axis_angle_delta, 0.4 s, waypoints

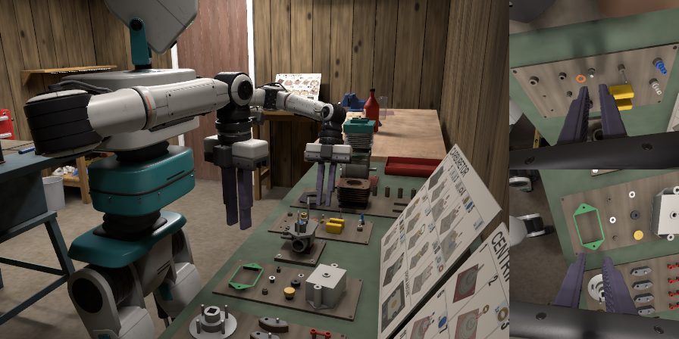R 399 -176 154, 1 0 -100, 95 -32 1, 25. L 474 230 56, 1 -42 -91, 100 2 0, 15. Base. Camera 732 -863 480, -38 88 -28, 92 39 -3

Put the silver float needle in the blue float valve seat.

right position: -1.4 -3.8 -4.8; rotation: 0.00 0.02 1.00 19.7; gripper: 2.8
left position: 0.0 0.0 0.0; rotation: 0.65 0.76 0.02 0.1
base: 0.0 0.0 0.0
